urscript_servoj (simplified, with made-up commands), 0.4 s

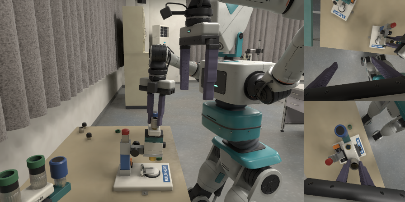R joints 113 -7 -96 69 -69 90 -151, 443 93 1012, 5 -2 -100, -71 71 -5, 30. L joints -17 136 38 89 134 -101 26, 400 330 1178, 0 0 -100, 0 -100 0, 128. Torso joints 322. Base. Camera 666 843 1284, -26 -94 -24, -96 27 0
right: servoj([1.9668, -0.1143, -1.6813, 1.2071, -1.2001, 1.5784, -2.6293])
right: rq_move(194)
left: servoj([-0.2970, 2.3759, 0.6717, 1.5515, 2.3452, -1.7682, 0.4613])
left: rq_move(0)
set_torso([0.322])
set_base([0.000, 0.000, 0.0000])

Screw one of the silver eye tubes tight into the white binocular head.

right: servoj([1.9607, -0.1129, -1.6848, 1.2139, -1.2055, 1.5710, -2.6254])
right: rq_move(254)
set_base([0.000, 0.000, -0.0002])
